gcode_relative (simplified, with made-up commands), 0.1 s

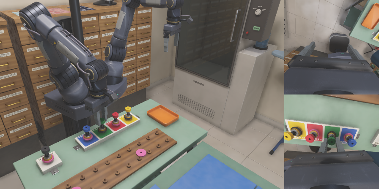R 401 -314 78, 0 0 -100, -6 -100 0, 27. L 443 213 259, 0 0 -100, 0 -100 0, 110. Base. Camera 928 -832 624, -46 73 -50, 84 54 1

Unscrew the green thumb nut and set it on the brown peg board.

T1 G91 G1 X0.0 Y0.0 Z0.0 A0.0 B0.0 C-0.4 S36.7
